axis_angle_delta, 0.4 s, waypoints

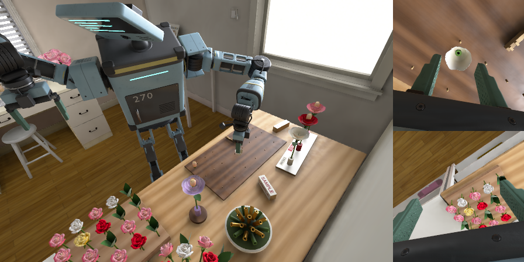R 320 -383 431, 0 0 -100, 0 100 0, 110. L 392 325 65, 0 0 -100, -73 68 0, 48. Base. Camera 1011 -84 780, -74 23 -63, 37 93 -9

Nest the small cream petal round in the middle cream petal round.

right position: 0.0 0.0 0.0
left position: 0.0 0.1 -2.1
base: 0.0 0.0 0.0
